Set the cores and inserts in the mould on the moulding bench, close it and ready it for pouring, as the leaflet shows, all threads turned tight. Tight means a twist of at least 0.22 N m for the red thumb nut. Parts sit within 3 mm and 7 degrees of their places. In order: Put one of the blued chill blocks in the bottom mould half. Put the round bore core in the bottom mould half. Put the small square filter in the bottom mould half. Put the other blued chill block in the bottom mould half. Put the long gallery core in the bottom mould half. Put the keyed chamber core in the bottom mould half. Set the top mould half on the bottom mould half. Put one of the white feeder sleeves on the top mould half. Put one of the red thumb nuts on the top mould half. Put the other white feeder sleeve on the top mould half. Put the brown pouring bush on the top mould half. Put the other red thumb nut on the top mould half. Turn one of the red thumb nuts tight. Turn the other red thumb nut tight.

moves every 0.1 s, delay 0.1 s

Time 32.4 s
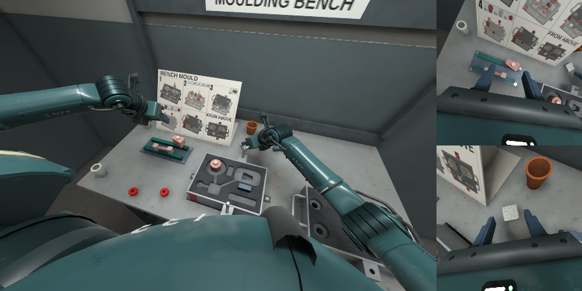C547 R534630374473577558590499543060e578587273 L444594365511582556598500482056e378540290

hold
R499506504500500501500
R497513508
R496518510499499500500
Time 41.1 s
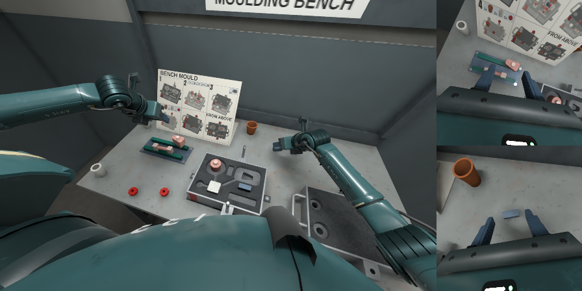C547 R571630371492577563599500512064e592589263 L444593365511582556598500482056e378540290

hold
R500502501
R499507503501501500500
R498512506
R498518508
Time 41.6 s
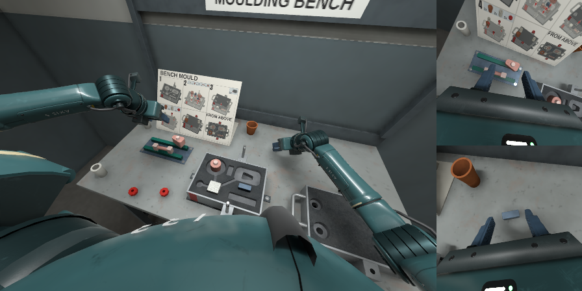C547 R571632372492577564599500511064e591589263 L444593365511582556598500482056e378540290

R498519510501501499500
R499518509
R499515507
R500511505
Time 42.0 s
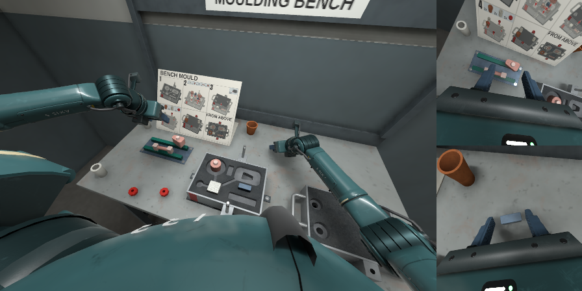C547 R570641376494576564599500510064e585590267 L444593365511582556598500482056e378540290

R500507503
R500503502
hold
R500500500
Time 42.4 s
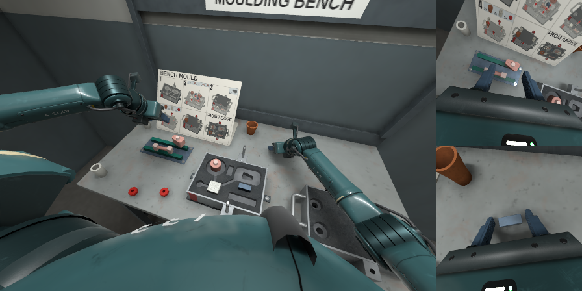C547 R570642377494576564599500510064e584589268 L444593365511582556598500482056e378540290

hold
R500498499
R500489500
R500480498
R501470492
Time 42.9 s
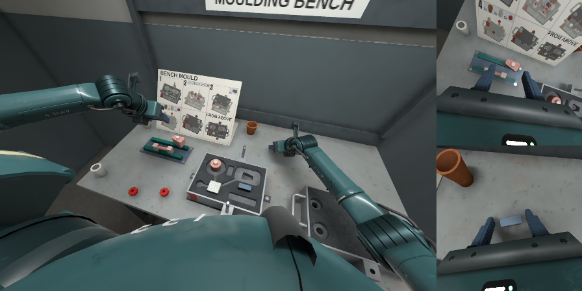C547 R570639377494576565599500510064e585589267 L444593365511582556598500482056e378540290

R502466485
R502467482
R501470482
R501476485
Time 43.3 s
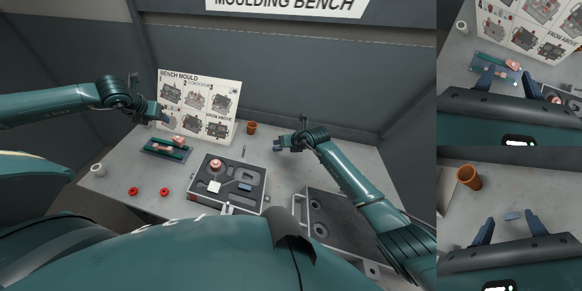C547 R571623369494576565599499510064e594589262 L444593365511582556598500482056e378540290

R501482489
R501491494e501501497
R500497499
hold
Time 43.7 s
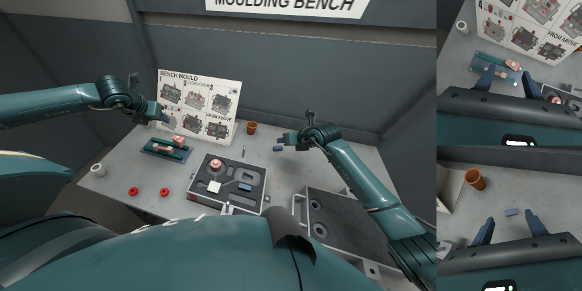C547 R571619366494576565599499511064e595589260 L444594365511582557598500482056e378540290

hold
R500507503
R500513506499501501500
R500519508
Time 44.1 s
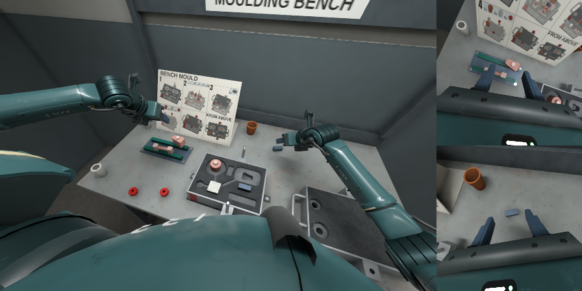C547 R571622368494577564600500510064e594589261 L444594365511582556598500482056e378540290

R499522510
R499524510
R499523510
R500523510
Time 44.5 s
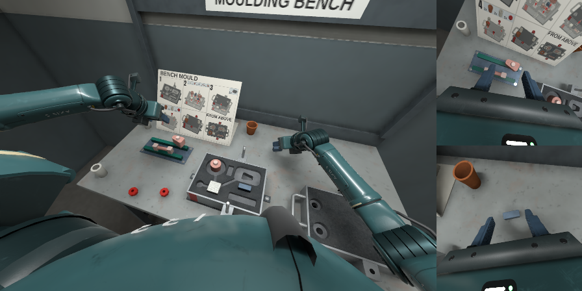C547 R571632372494577564600500510064e590590263 L444594365511582556598500482056e378540290

R499522510
R499519508
R499515506
R500511505
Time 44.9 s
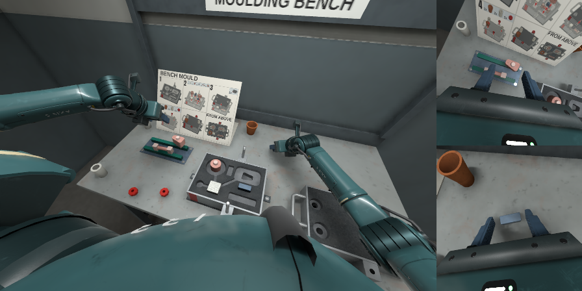C547 R570640376494577564600501509064e585590267 L444594365511582556598500482056e378540290

R500508504
hold
R500501500
hold
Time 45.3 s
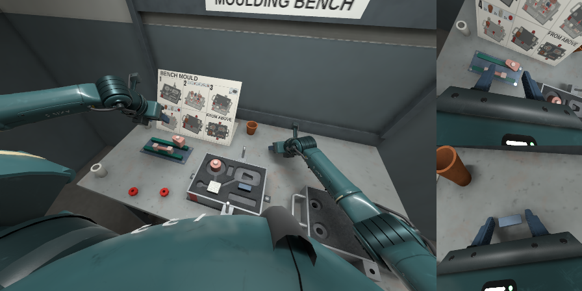C547 R570642377494577564600501509064e584589268 L444594365511582556598500482056e378540290

hold
R500490500
R500479499
R501470493
R502467486
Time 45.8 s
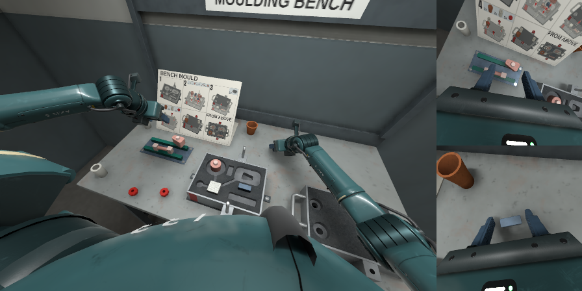C548 R570638376494577564600500509064e585589267 L444594365511582556598500482056e378540290

R502467482
R501469482
R501475485
R501481489
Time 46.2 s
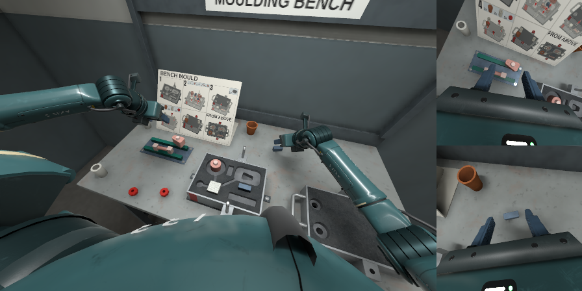C547 R571624369494577564600500509064e593589262 L444594365511582556598500482056e378540290

R500490494
R500497498
hold
hold
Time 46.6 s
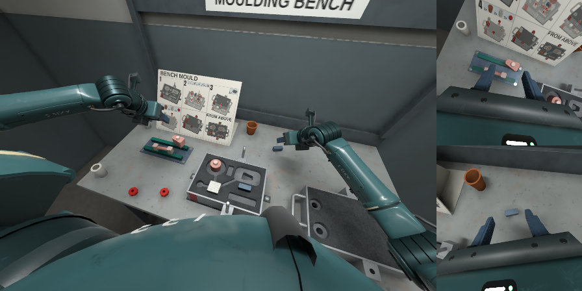C547 R571618366494577564600500510064e596588260 L444594365511582556598500482056e378540290

R500506502
R499513505
R498519508
R499523510
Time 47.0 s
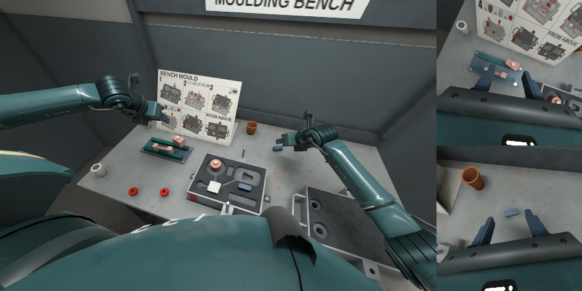C547 R571622368494577564600500510064e595589261 L444594365511582556598500482056e378540290

R499524510
R499523510
R498523510
R499522510
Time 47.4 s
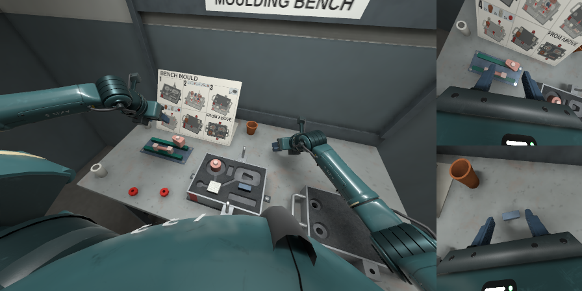C547 R571634373493577564600500510064e589590264 L444594365511582556598500482056e378540290

R499519508
R499515507
R500511505
R500508503
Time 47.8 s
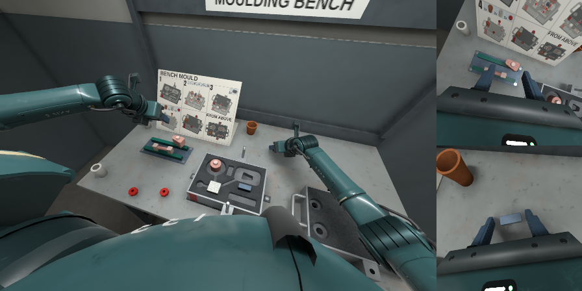C547 R570641376493577564600501509064e585589267 L444594365511582556598500482056e378540290

hold
R500501501
hold
hold
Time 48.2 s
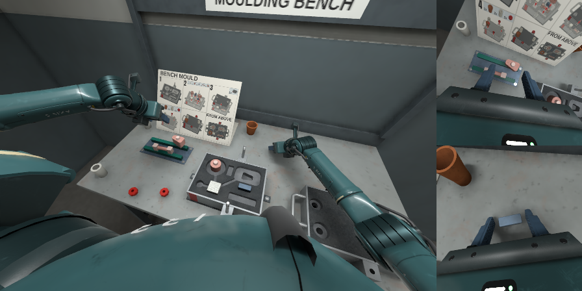C547 R570642377494577564600500509064e584589268 L444594365511582556598500482056e378540290

R500500500500499500460
R500500500500499500460
R500500500500500500460
R500500499500500500460
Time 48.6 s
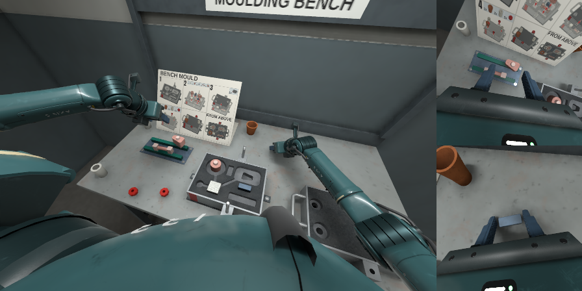C547 R570642377493577564599500510045e584589268 L444594365511582556598500482056e378540290

R500500499500500500460
R500500500500500500490
R500499500500500500490
R500494500500500500490
R500486500
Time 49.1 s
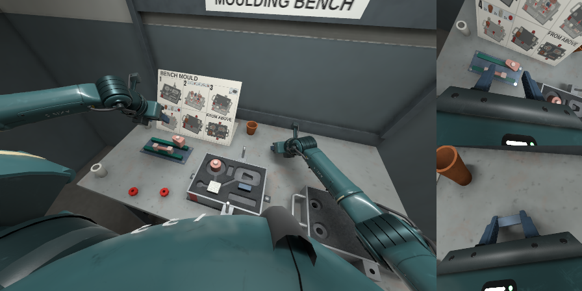C547 R570642376493577564599500510043e584589268 L444594365511582556598500482056e378540290

R499473500500498500500
R497462499500496500500
R495449498500492500500
R493441496499489500500e515486503
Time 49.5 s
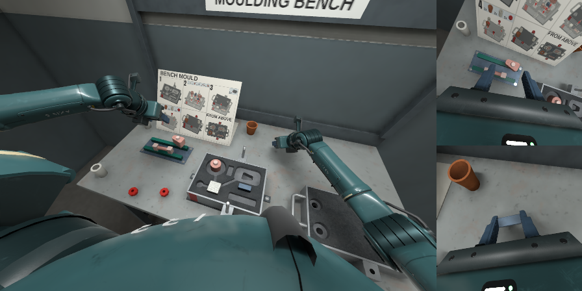C548 R569629376490577564599500515043e590586267 L444594365511582556598500482056e378540290

R486440492499486500500
R477445487500483500500
R465455479500479500500
R454469471499477500500
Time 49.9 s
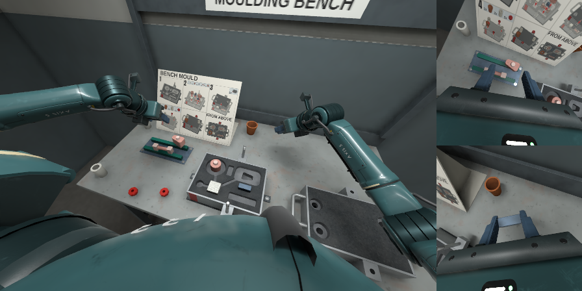C548 R562604371477577560593500537043e596580269 L444594365511582556598500482056e378540290

R447483466499476500500
R445493464500476500500
R444500462500476501500
R443503461499476501500
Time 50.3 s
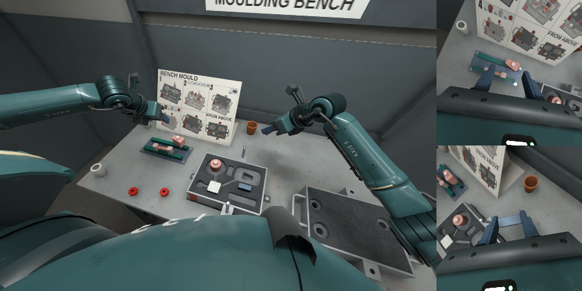C547 R539597356458577548574499567043e595581268 L444594365511582556598500482056e378540290

R443507462499476500500
R446514464500477500500e483512501
R458527470500479501500
R470539478499483501500
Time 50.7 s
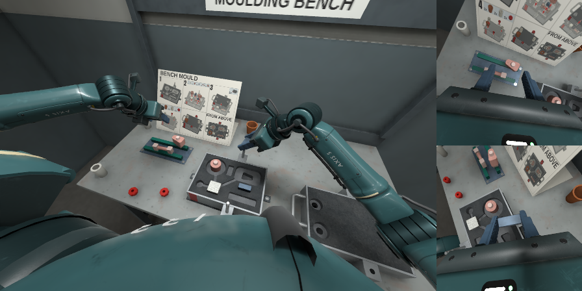C547 R516602340444577530547499588043e589586267 L444594365511582556598500482056e378540290

R483541487499488500500
R491536493500492500500
R497526497
R499518499500499500500
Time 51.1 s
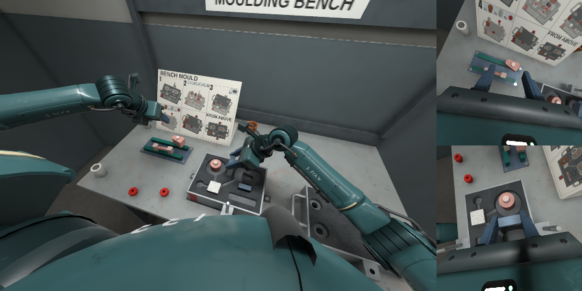C548 R509618335439577520531500595043e586591265 L444594365511582556598500482056e378540290

R500509500
hold
hold
R501500500
R501502500500500498500
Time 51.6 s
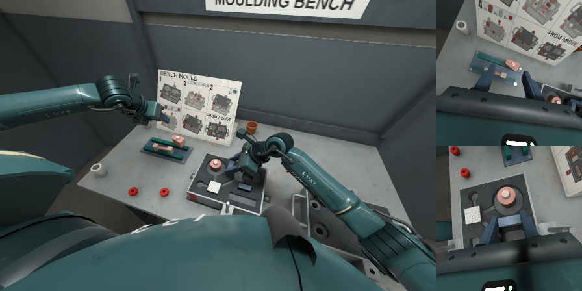C547 R509622335439577520531500595043e586591264 L444594365511582556598500482056e378540290

R501505500499500497500
R501505500499501497500
R500505500499501499500
R499505499
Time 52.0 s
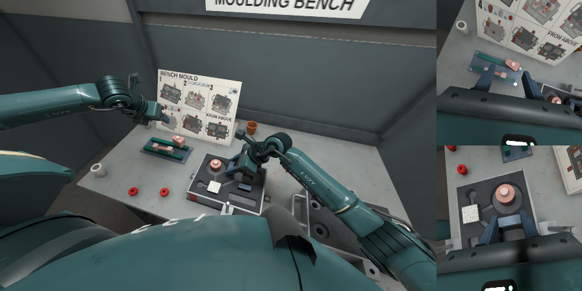C548 R509624335442579520532500595043e585591265 L444594365511582556598500482056e378540290

R500506499
R500506500
R500505500
R500505500
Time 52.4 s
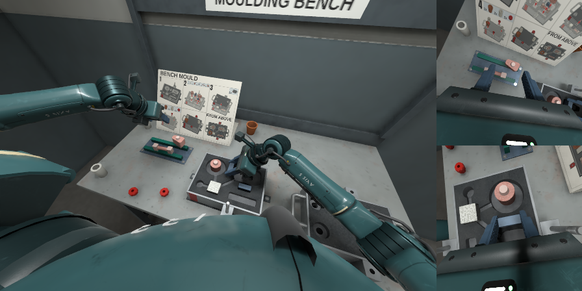C547 R509626335442579520532500595043e585592264 L444594365511582557598500482056e378540290

R500506500
R500500500500500500500
hold
hold
hold
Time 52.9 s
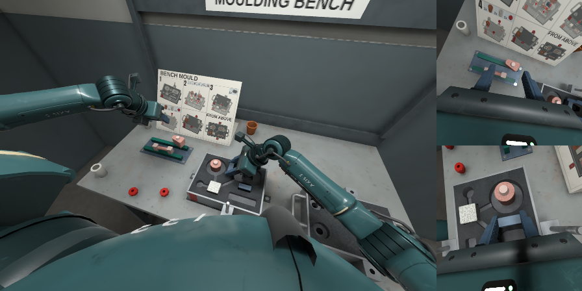C548 R509626335442579520532500595043e585592264 L444594365511582556598500482056e378540290

hold
hold
R500501500499499500515 L497510501497501501540
L493522501494502501540
L489534501491503502540
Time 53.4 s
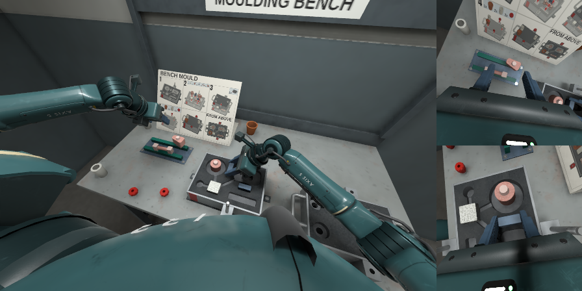C547 R509626335442579519531500595049e585592265 L443597366511584554598500480063e378540290

R500498500 L486540501490504503540
R500492500 L486540502490504502534
R502485499500501500500 L487538501490504502500
R510476497500504499500 L489531501492503502500
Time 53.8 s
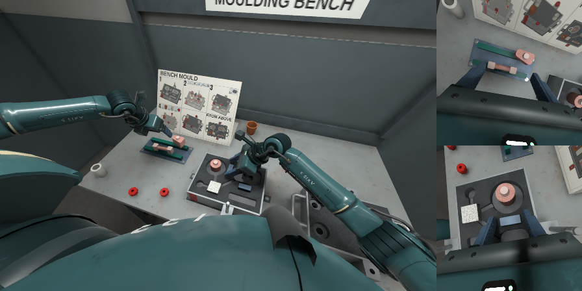C547 R509623335442579519531501595058e585591265 L437614366510591540597500475099e380543293

R522471495500508499500 L492522501494502502500
R539473491500515500500 L496512500
R553480487499521501500
R559485485499525500500
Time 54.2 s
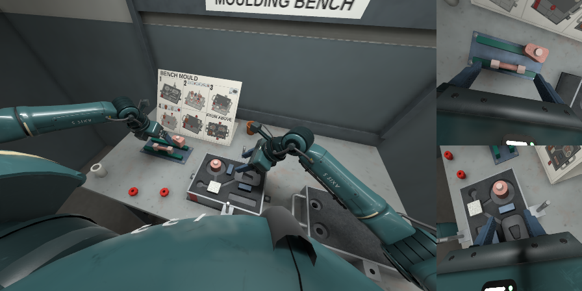C548 R525611331448580531551501586058e598588257 L435622366509594533596500473110e382545296

R561488485499527500500e532498459
R562490485499527500500
R563490484499527500500
R563490484499527500500
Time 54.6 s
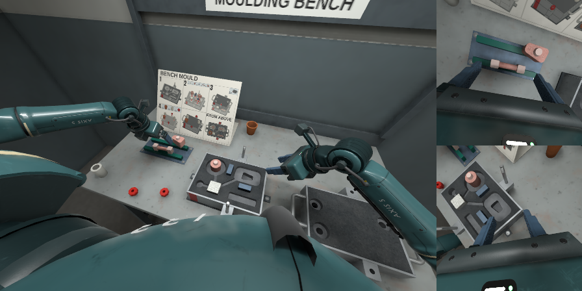C547 R553606324464580548581501558058e612586239 L435622366509594533596500473110e382545296

R563490484499527500500
R563490484499527499500
R564490483499527499500
R564490482499528500500
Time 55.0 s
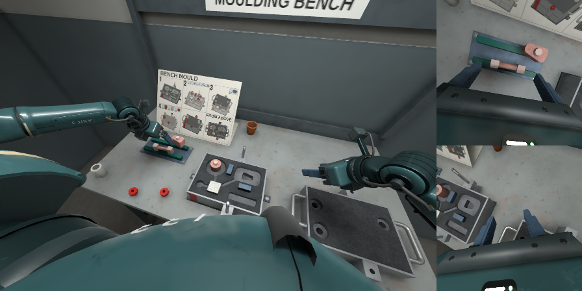C547 R577602318484581557597501526058e620580226 L435622366509594533596500473110e382545296

R564490482499528500500
R564490482499527499500
R562490482499526499500
R556491483499524499500
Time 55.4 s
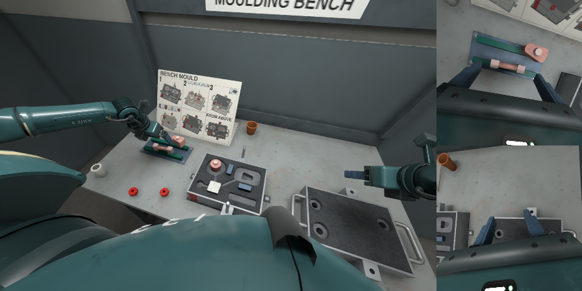C547 R605597310508582557599501485058e626569211 L435622366509594533596500473110e382545295

R546492485499520500500
R535494489499515500500
R525496492499511499500
R513499496
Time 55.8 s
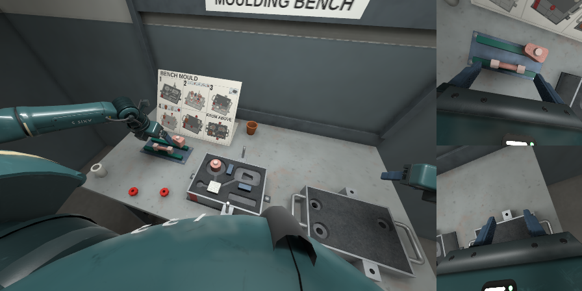C547 R624594304524582551590501457058e629558203 L435622366509594533596500473110e382545295

R504500499500502500500
hold
hold
L500508501
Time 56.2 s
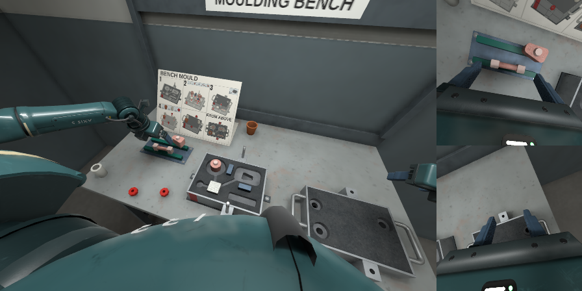C547 R625594304525582551589501455058e629558203 L435622366509594533596500473110e382545295

R500500500 L500516502
L500522502
L501525503499500499500
L501523503
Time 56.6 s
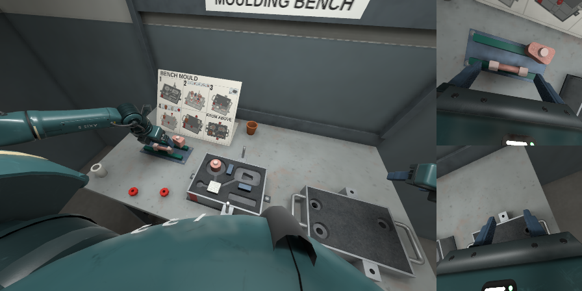C547 R625594304525582551589501455058e629558203 L435631367510594532596500473110e384548298

L501519504500499500500
L501514503
L501509502
L500505501
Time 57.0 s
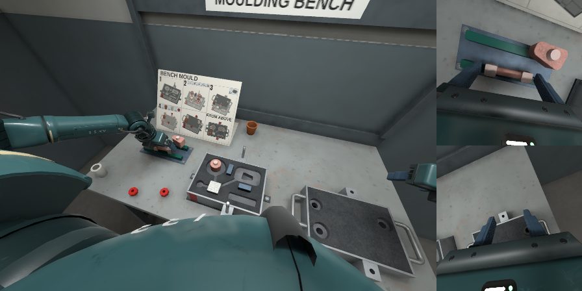C547 R625594304525582551589501455058e629558203 L435637368509594532596499473110e386551300

hold
hold
hold
L500499500500500500460
L500499500500500500460
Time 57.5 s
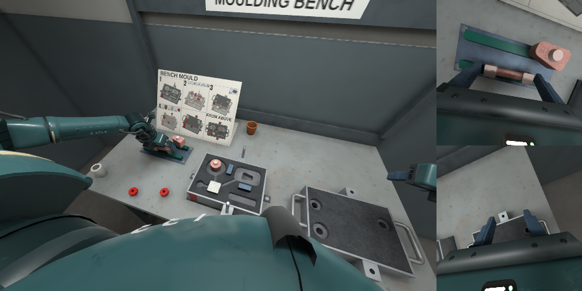C547 R625594304525582551589501455058e629558203 L435638368509594532596500473110e386551300

L500500500500500500460
L500500500500500500460
L500500500500500500490
L500500500500500500490
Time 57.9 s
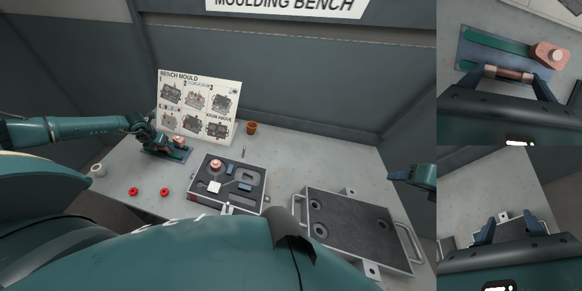C547 R625594304525582551589501455058e629558203 L435638368509594532596500473093e386551300

L500497500500500500490
L500490500
L502479498
L505468495500501500500
L514461489e494486495
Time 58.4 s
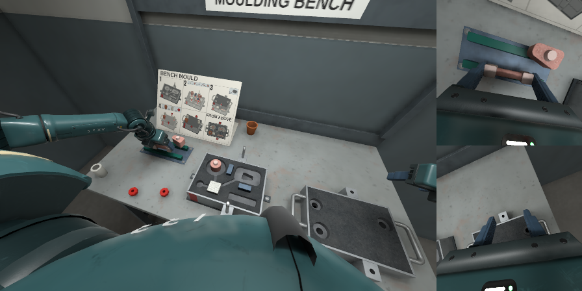C548 R625594304525582551589501455058e629558203 L436631368509594532596500473093e384548298

L526460479e497488498
L538469471500501500500e502495503
L547482465500501501500
L551493462
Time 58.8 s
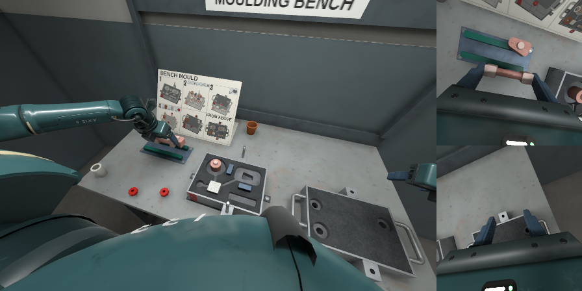C547 R625594304525582551589501455058e629558203 L449616358510594533596500472093e385546300

L552498461500501500500
L553500461
L552501462500501500500e534515530
L553501461
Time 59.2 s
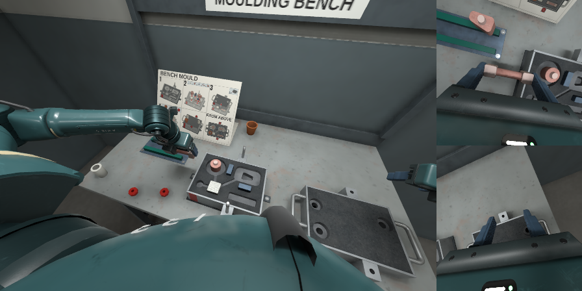C547 R625594304525582551589501455058e629558203 L469615343510594533596500471093e392551307

L552500461500501500500
L551500461500502500500
L552501461
L551502462500501500500e566519518
